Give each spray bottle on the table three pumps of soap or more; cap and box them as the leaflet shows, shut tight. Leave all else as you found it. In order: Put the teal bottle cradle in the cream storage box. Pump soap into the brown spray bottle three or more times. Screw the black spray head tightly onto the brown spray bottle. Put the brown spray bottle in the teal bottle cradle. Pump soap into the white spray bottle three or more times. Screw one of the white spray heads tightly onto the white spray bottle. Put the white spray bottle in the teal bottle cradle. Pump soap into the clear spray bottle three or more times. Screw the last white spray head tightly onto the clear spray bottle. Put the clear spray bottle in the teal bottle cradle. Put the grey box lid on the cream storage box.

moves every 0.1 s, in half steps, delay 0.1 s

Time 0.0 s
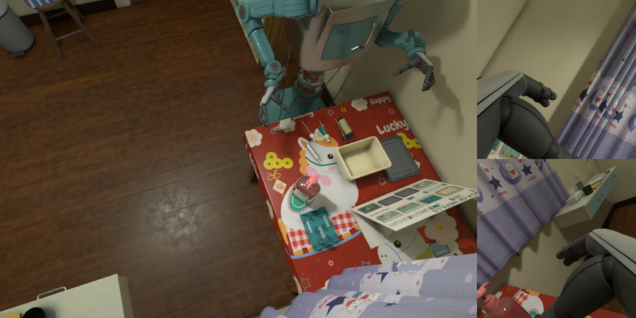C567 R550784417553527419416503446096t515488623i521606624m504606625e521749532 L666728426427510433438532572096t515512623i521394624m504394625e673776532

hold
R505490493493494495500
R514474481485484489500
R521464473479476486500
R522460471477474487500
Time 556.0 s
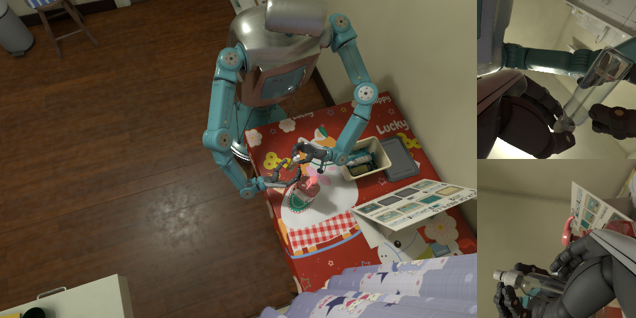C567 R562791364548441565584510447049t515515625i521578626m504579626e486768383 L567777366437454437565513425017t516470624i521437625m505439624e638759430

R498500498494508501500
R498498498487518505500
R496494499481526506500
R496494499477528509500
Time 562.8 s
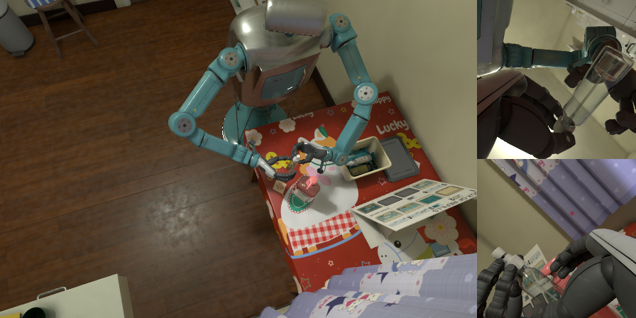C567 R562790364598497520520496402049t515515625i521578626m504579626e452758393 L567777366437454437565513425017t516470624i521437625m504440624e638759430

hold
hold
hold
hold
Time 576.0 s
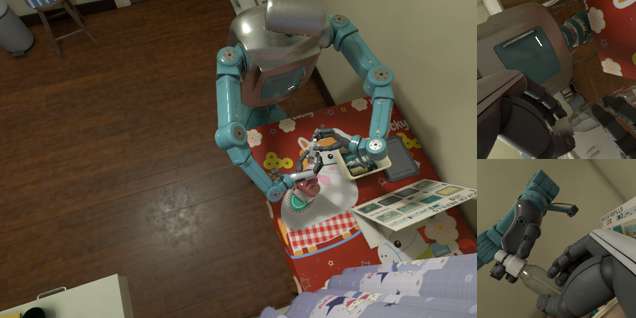C567 R582778371537498593590477463025t515526624i521566625m504566625e500749376 L583764376409540485506477403021t514472624i522435626m504438625e638733428

Lt501509500i500490499m500487499
Lt501507500i500492499m501486499
Li500494500m500491500
Lm500498500
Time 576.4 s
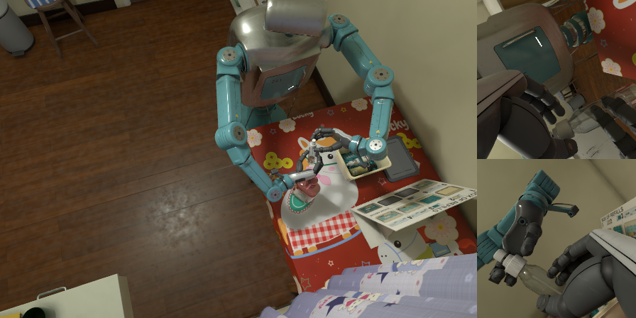C567 R582778371537498593590477463025t515526624i521566625m504566625e500749376 L583765376410540485506477403037t515479624i522427625m504427625e639733428

hold
Lm500502500
hold
hold
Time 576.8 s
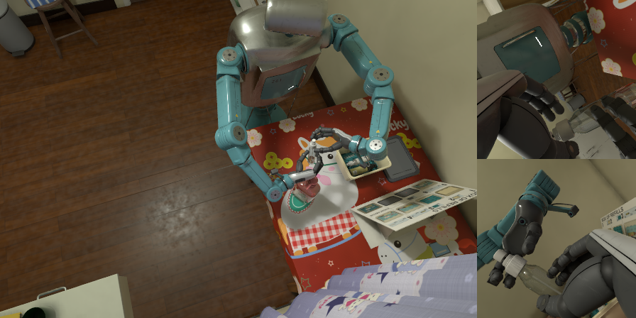C567 R582778371537498593590477463025t515526624i521566625m504566625e500749376 L583764376409540485506477403041t515481624i522425625m504425625e638733428

R498500500502510498500 L500502502498488502500
R497502503503522493500 L499502504495472507500
R497500503502530491500 L500502508494464511500
R497500503504532491500 L500500508494462511500
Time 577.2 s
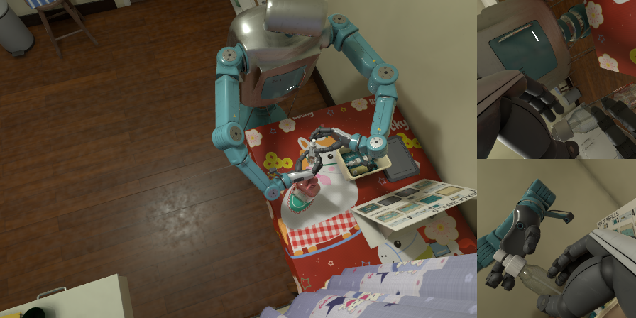C567 R582778371544497590587475457025t515526624i521566625m504566625e496749376 L582765376410538476516476404041t515481624i522425625m504426625e645733431

R495502503504532491500 L499502506494460511500
R495502503504532491500e455510508 L499502506494460511500
R497502503504530491500 L500502508494462511500
R497502505504530491500 L497502507494462510500
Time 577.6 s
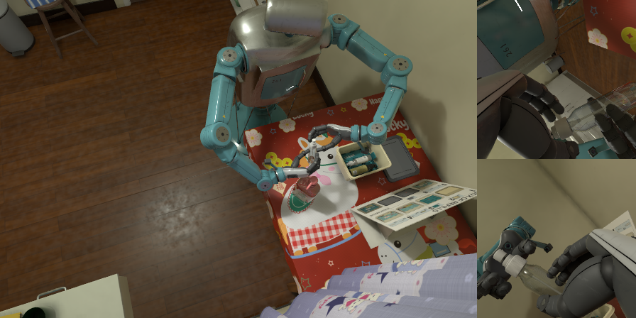C567 R581778371563491577572471437025t515526624i521566625m504566625e485751377 L582765377418529450543474414041t515481624i522425625m504426625e660735442

R497502505504530491500 L495502507494462510500
R495502505504532491500 L495502507494462511500e534502542
R497502503504532491500 L497502505496462511500
R497502505504530491500 L497502505496462509500
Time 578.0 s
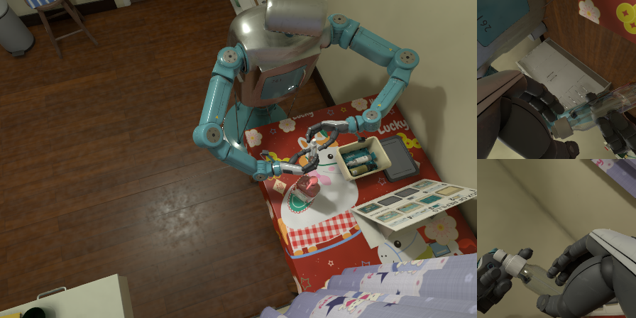C567 R581778372578484561554469422025t515526624i521566625m504566625e477756380 L582765377433521428567475430041t515481624i522425625m504426625e669736451

R499502504504530491500 L495504505494462510500
R499502504504532491500 L495504505494462510500
R499500506504532489500t500518495m501494498 L495502503496462511500
R499500506502530489500 L494500501496462511500
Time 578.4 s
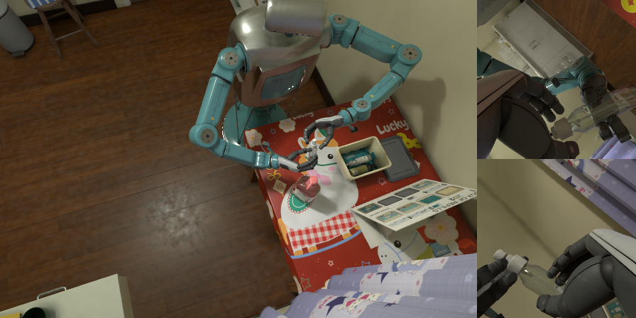C567 R581778372588477541533469411025t515526624i521566625m504566625e473763384 L582765378455514412585479453041t515481624i522425625m504426625e673737457

R499502506502530491500 L492502502494462510500
R499502504504530491500 L492500502494460510500
R499502504504532491500e515532513 L492502502496460509500
R501502506504532491500 L494502499496462509500
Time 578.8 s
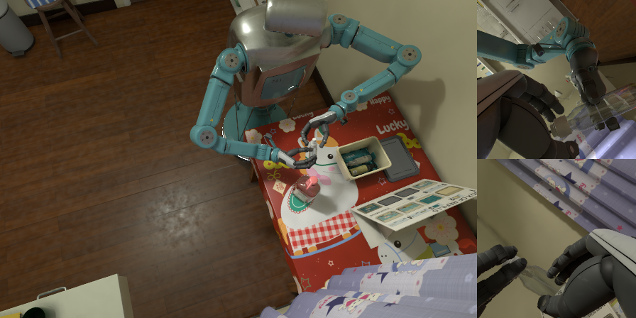C567 R581778372593470520511470405025t514526624i521566625m504566626e473771388 L582765378480509402597484479041t515481624i522425625m504426625e672738456

R504502507504530491500 L494502499496462509500
R501502506504530489500 L494500499496460511500
R501500504504532489500 L492500500496460511500
R501500506504530491500 L492500500496462509500e455530452
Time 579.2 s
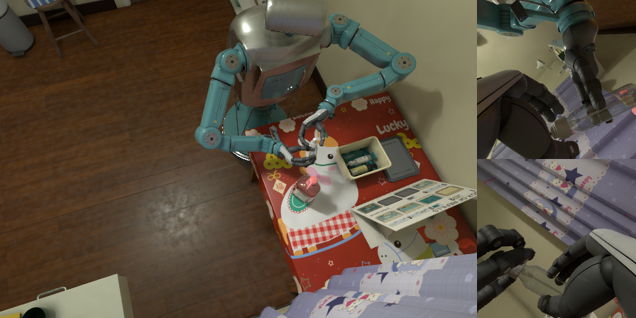C567 R582778372593464498487472405025t514526624i521566625m504566626e477779391 L581766377508506400599491507041t515481624i522425625m504426625e667742450

R503500503503520493500t503518495 L496500501495474507500e466518466
hold
R500500500500502500500 L502500500500498500500
hold
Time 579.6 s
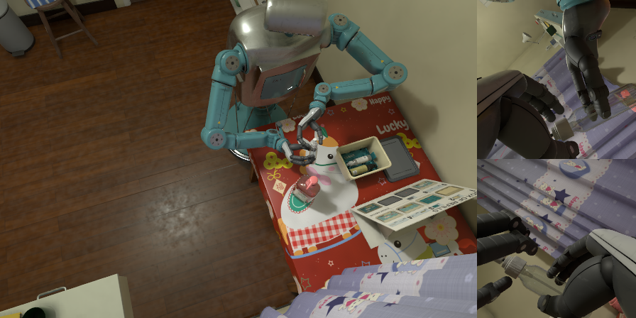C567 R582778372590459483471475407025t514526624i521566625m504566626e482784393 L581766378526504404597497526041t515481624i522425625m504426625e661746443

hold
L500500500
hold
hold
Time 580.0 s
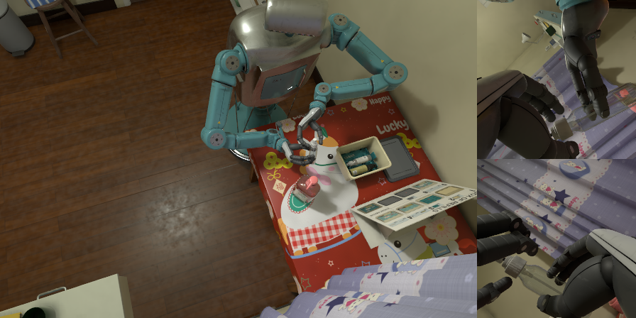C567 R582778372590460483471475407025t514526624i521566625m505566626e481784393 L581766378526505404597496526041t515481624i522425625m504426625e661746443

hold
hold
hold
hold
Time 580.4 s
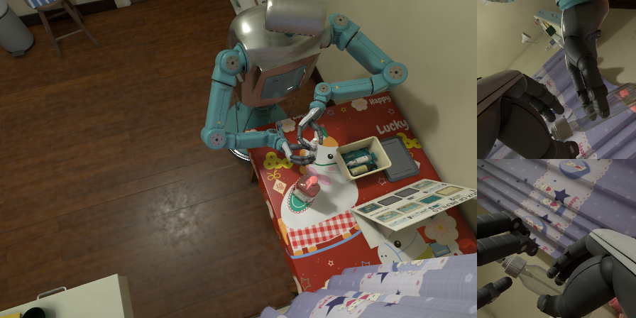C567 R582778372590460483471475407025t514526624i521566625m505566626e481784393 L581766378526504404597496526041t515481624i522425625m504426625e661746443

hold
L500500500494500499500i500501500
L500500502489500498500t500496500i500505500m500504500
L500500502
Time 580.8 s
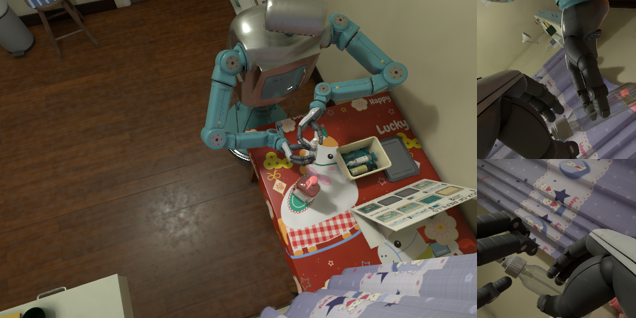C567 R582778372590460483471475407025t514526624i521566625m505566626e481784393 L581765378526503403597496526041t515481624i522425625m504426625e661746443

Lt500496500i500505500m500504500
Lt500497500i500505500m500504500
Lt500497500i500505500m500504500
Lt500497500i500506500m500504500
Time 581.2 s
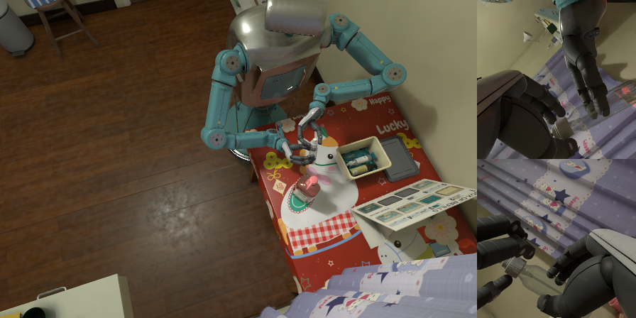C567 R582778372590460483471475407025t514526624i521566625m505566626e481784393 L581765378526500403597496526031t515477624i522431626m504430625e661748443

Lt500497500i500506500m500504500
Lt500497500i500506500m500504500
Rt504518495 Lt500496500i500506499m500504500
Lt500501500i499501499m500504500
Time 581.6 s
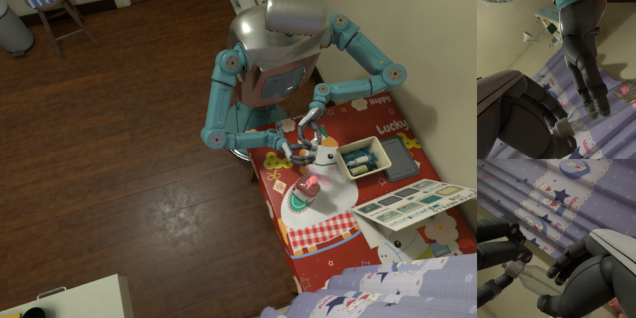C567 R582778372590460483471475407025t514526624i521566625m505566626e481784393 L581765378526500403597496526023t515474624i522437626m504435625e661747443

R500500500500498500500 L500500500500502498500m500504500
R499500496497486505500 L502500500501514496500m500504500
R499500494496472509500 L506500499504528491500m500502500
R498498492494464511500 L508500500506534490500t500492498i500504499m500501499
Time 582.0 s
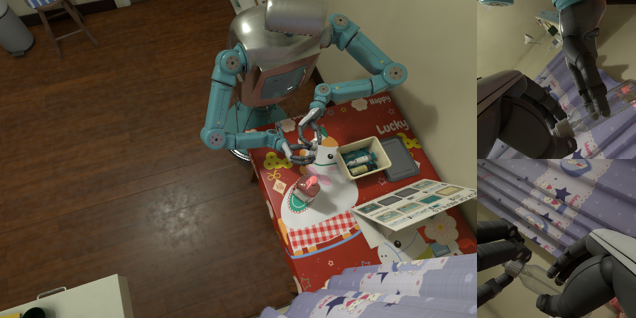C567 R582778372591461487475474407025t516526624i521566625m505566625e480783393 L581765378522500402597495522022t515475624i521438625m504439625e662746444

R498498492494462511500 L508500500506534490500t501485497i500508498m500503498
R498498492494462511500e477450478 L508500500506536489500t501483496i500510497m500504498
R499498494494464511500e483450479 L506500501506536489500t501484496i500512496m501505498
R501496494494464511500 L508500500506536489500i499513496m501506498
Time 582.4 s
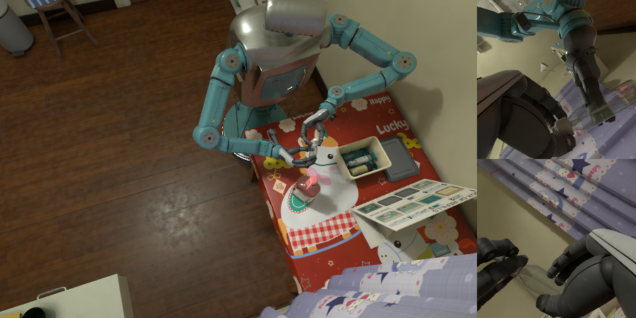C567 R582778372594468513503469405025t516526624i521566625m505566625e474774388 L581765378497503400599487497018t516471624i521437625m504439625e670740453

R501496494496464511500 L506500499506536489500
R500496492494462511500 L507500496506536489500
R500498492494462511500 L507500496506534489500
R501498494494464511500 L507500496506534490500
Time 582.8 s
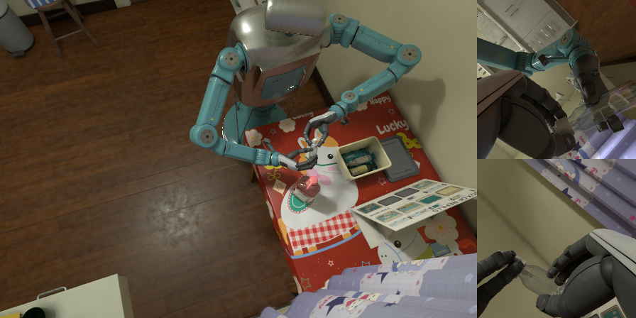C567 R582778372589477539530467411025t516526624i521566625m505566625e473765385 L582765378472508404594480471018t516471624i521438625m504440625e673737458

R503496495496464511500 L505500497506536490500
R503496493496462511500 L505500497506536489500
R503496495494462511500t501519495m500495498 L505500495506534489500
R503496495494464511500 L505500495506534489500
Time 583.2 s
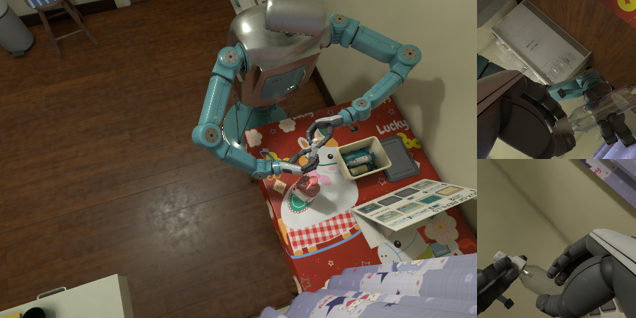C567 R582778371577485562555467424025t516526624i521566625m505566625e478757381 L582765378450514415581475448018t515472624i520438625m504440625e673737457

R505496495494464511500 L505500495506536489500
R505496495494462511500 L505500495506536489500
R505496497496466509500 L505500495504532491500
R502498500497478507500 L501500496503520493500
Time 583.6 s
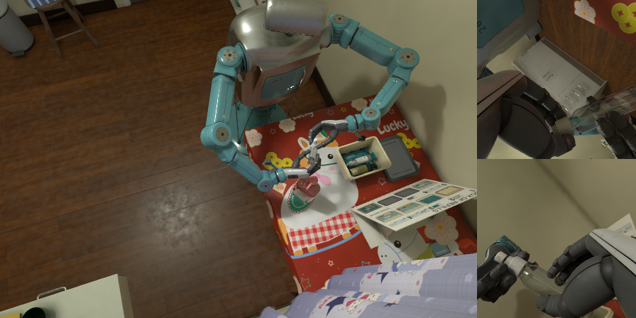C567 R582778371559494581576470443025t515526624i521566625m504566625e487751377 L583765377431522431563472428018t515471624i521438625m504440625e668736451

L500500498
hold
hold
hold
